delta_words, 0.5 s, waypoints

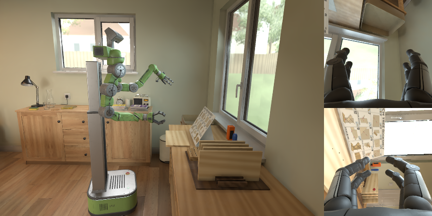R 22 427 1614, 100 0 -8, 0 -100 -1, 36, tips 18 -26 147, 18 26 147, -18 26 147, -18 -26 146. L 78 150 2136, 71 64 30, -39 0 92, 126, tips 18 74 147, 18 -74 147, -18 -74 147, -18 74 147. Base. Camera 1362, 0 20 98, 100 -1 0

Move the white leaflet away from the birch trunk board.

R right 4 down 2 away 1 tipaway 0 open 1i500501500m500501500r500499500 L right 4 down 2 away 1 tipaway 0r500500500 B597496359
